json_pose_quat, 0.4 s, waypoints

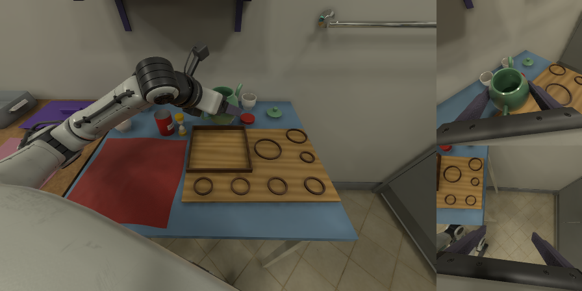R 395 -338 959, 24 7 -97, 30 -95 0, 128. L 549 197 891, 77 -16 -62, -20 -98 0, 100. Base. Camera 143 32 1187, 62 27 -74, 41 -91 0
{"right": {"position": [0.395, -0.338, 0.959], "rotation": [0.017, -0.981, -0.149, -0.123], "gripper": 0.128}, "left": {"position": [0.549, 0.197, 0.891], "rotation": [0.044, 0.896, -0.090, 0.433], "gripper": 0.100}, "base": [0.000, 0.000, 0.000]}

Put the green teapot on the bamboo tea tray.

{"right": {"rotation": [0.018, -0.981, -0.149, -0.123]}, "left": {"position": [0.533, 0.095, 0.884], "rotation": [-0.061, 0.892, 0.127, 0.430], "gripper": 0.090}}
